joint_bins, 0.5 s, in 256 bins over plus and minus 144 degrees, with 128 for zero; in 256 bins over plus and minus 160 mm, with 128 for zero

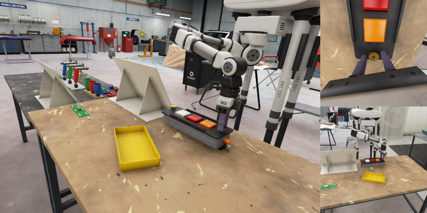R joints 42 102 -100 127 -86 75 157, 601 130 95, 0 0 -100, -96 -29 0, 42. Torso joints 680. Base. Camera 1220 461 407, -62 -70 -36, -76 65 6

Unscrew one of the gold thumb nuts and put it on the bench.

128 128 128 128 128 128 126 45 128 128 128 128
